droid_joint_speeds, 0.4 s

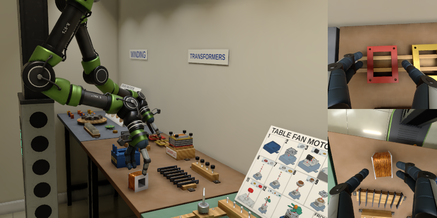R joints -1 -38 113 -42 -69 -90, 213 -287 904, 0 0 -100, -24 97 0, 61, tips 0 -40 146, 12 39 147, -12 39 147. L joints 24 14 55 46 -75 34, 576 330 862, 47 1 -88, -11 -99 -7, 88, tips 0 53 146, 12 -52 147, -12 -52 147. Torso joints 833. Base. Camera -216 -1375 1340, 44 88 -17, 90 -44 2

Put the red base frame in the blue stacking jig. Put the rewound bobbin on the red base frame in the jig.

[-0.01, 0.05, -0.14, -0.03, 0.07, 0.08, 0.67, 0.000, 0.032, 0.000, 0.000, -0.031, 0.000, 0.000, -0.031, 0.000, 0.00, 0.07, -0.20, 0.03, 0.09, -0.10, 0.38, 0.000, -0.013, 0.000, 0.000, 0.012, 0.001, 0.000, 0.012, 0.001, 0.000, 0.000, 0.000, 0.000]
